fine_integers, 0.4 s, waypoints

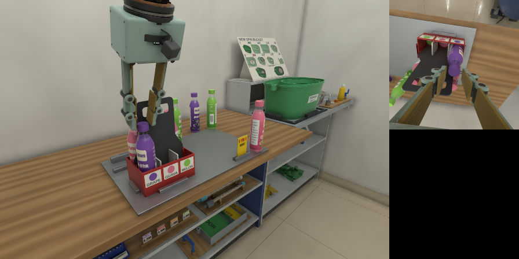R 356 -517 231, 38 0 -92, 0 100 0, 41. Camera -124 -317 383, 74 -57 -35, -62 -79 -3
35594,-51745,23057,-37,27469,-25,4143

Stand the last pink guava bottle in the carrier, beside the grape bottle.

32845,-55013,27196,1175,27452,-305,5644
